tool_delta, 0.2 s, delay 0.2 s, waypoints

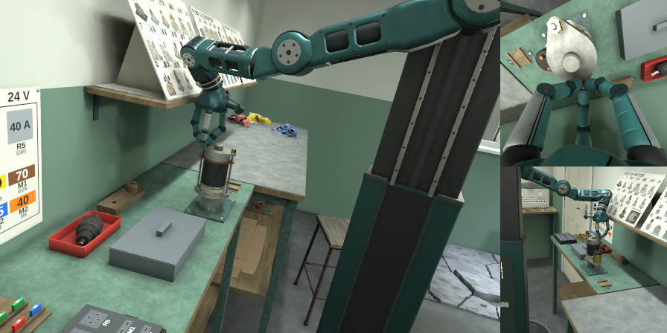R -89 246 931, -6 100 1, -87 -5 -49, 7, tips 0 -11 152, 10 6 152, -11 6 151. Base. Camera 462, 6 31 95, 98 -18 0

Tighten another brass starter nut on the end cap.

R500501499500500500493t500521487i474484480m524486481 B500500500
